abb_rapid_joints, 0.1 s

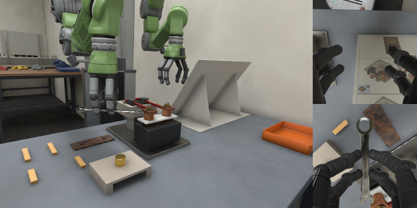R joints -7 -13 44 80 123 145 -27, 454 -152 126, 0 0 -100, -91 41 0, 7, tips 19 -11 145, 18 12 146, -18 13 146, -18 -12 145. L joints -6 -61 59 114 121 147 48, 259 178 169, 0 0 -100, -20 98 0, 71, tips 18 44 147, 18 -43 146, -18 -44 147, -18 44 146. Torso joints 824. Base. Camera 949 -262 271, -86 45 -25, 46 89 5
T_ROB_R: MoveAbsJ [-6.9,-13.4,44.3,80.3,122.5,144.8,-26.6], vmax, fine, tool0;
T_ROB_R: g_MoveTo 7.4;
T_ROB_R: Set_thumb [18.8,-11.1,145.4];
T_ROB_R: Set_index [18.4,12.4,146.2];
T_ROB_R: Set_middle [-18.4,12.5,146.3];
T_ROB_R: Set_ring [-18.4,-11.5,145.4];
T_ROB_L: MoveAbsJ [-5.8,-60.9,58.8,114.4,120.8,147.0,48.2], vmax, fine, tool0;
T_ROB_L: g_MoveTo 71.3;
T_ROB_L: Set_thumb [18.4,43.8,146.6];
T_ROB_L: Set_index [18.4,-43.5,146.5];
T_ROB_L: Set_middle [-18.4,-43.8,146.5];
T_ROB_L: Set_ring [-18.4,43.6,146.5];
Set_torso [823.8];
Set_base [0.0,0.0,0.0];

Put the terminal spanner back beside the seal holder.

T_ROB_R: MoveAbsJ [-5.6,-11.2,40.0,82.0,123.4,143.3,-14.3], vmax, fine, tool0;
T_ROB_R: g_MoveTo 0.0;
T_ROB_R: Set_thumb [18.7,1.9,139.2];
T_ROB_R: Set_index [18.4,-4.2,139.1];
T_ROB_R: Set_middle [-18.4,-4.8,138.2];
T_ROB_R: Set_ring [-18.4,7.0,136.0];
T_ROB_L: g_MoveTo 72.0;
T_ROB_L: Set_thumb [18.4,44.0,146.6];
T_ROB_L: Set_index [18.4,-43.7,146.5];
T_ROB_L: Set_middle [-18.4,-43.6,146.5];
T_ROB_L: Set_ring [-18.4,43.9,146.5];
Set_base [-0.2,0.0,0.0];
